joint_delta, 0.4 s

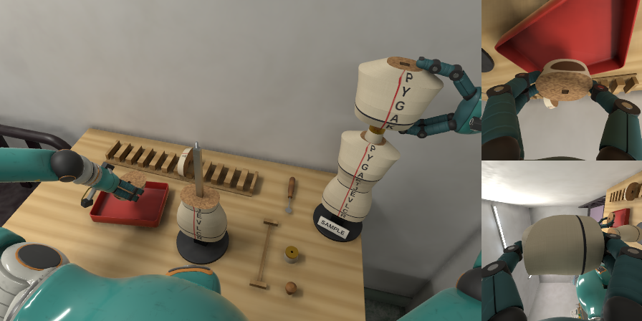R joints 74 63 -1 64 142 -91 132, 505 -275 510, 4 100 1, 3 1 -100, 105, tips 0 -66 145, 12 56 146, -12 56 146. L joints 62 109 -68 133 -113 36 133, 422 351 91, 53 -16 -83, 28 96 0, 69, tips 0 47 145, 12 -38 146, -12 -42 146. Torso joints 467. Base. Camera -83 -126 834, 69 19 -70, 31 -95 5

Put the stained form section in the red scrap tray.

R500500500500501501500485t500514502i500486501m500485501 L492496496500481495512485t500489499i500509499m500509499
